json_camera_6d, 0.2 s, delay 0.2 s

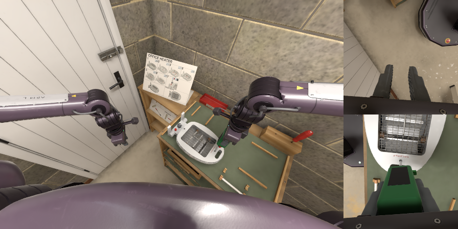R 244 112 542, 1 59 81, 50 -70 50, 42. L -240 136 617, 0 59 81, 26 78 -57, 24. Base. Head 5 54. Camera 740, 0 -59 -81
{"right": {"position": [0.244, 0.112, 0.542], "rotation": [-0.864, -0.404, 0.300, 0.503, -0.702, 0.504], "gripper": 0.042}, "left": {"position": [-0.240, 0.136, 0.617], "rotation": [0.965, -0.212, 0.155, 0.263, 0.778, -0.570], "gripper": 0.024}, "base": [0.000, 0.000, 0.000], "head": [0.086, 0.942]}

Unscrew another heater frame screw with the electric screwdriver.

{"right": {"position": [0.244, 0.116, 0.546], "rotation": [-0.864, -0.409, 0.294, 0.503, -0.703, 0.503], "gripper": 0.031}, "left": {"position": [-0.239, 0.135, 0.617], "rotation": [0.965, -0.212, 0.155, 0.263, 0.778, -0.571], "gripper": 0.024}, "base": [0.000, 0.000, 0.000], "head": [0.086, 0.942]}
